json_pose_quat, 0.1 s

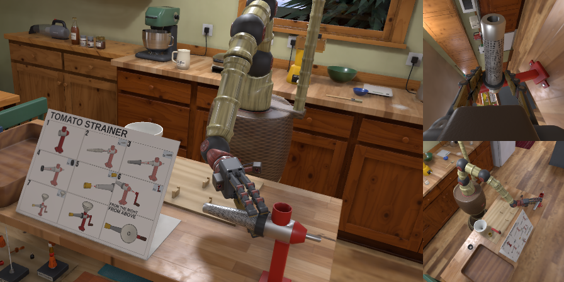R 821 238 161, 75 65 -16, -22 1 -98, 58. Base. Camera 1536 371 641, -87 -31 -39, -37 93 9
{"arm": {"position": [0.821, 0.238, 0.161], "rotation": [0.608, -0.667, 0.367, -0.225], "gripper": 0.058}, "base": [0.000, 0.000, 0.000]}

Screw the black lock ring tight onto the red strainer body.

{"arm": {"position": [0.823, 0.239, 0.162], "rotation": [0.541, -0.694, 0.461, -0.114], "gripper": 0.049}}
